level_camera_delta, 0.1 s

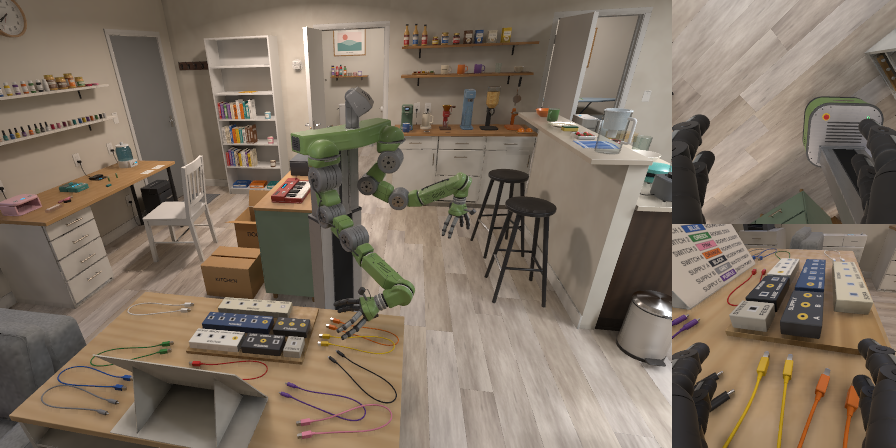R -16 909 1093, -91 40 -8, -8 0 100, 126, tips 18 -74 147, 18 74 147, -18 74 147, -18 -74 147. L 568 834 1651, 0 100 0, -79 0 -61, 126, tips 18 74 147, 18 -74 147, -18 -74 147, -18 74 147. Base. Camera 1775, -2 43 90, 100 4 0

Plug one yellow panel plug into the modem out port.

R502506499500500499500t500500500i500500500m500500500r500500500 L500500500500500500500 B500500500
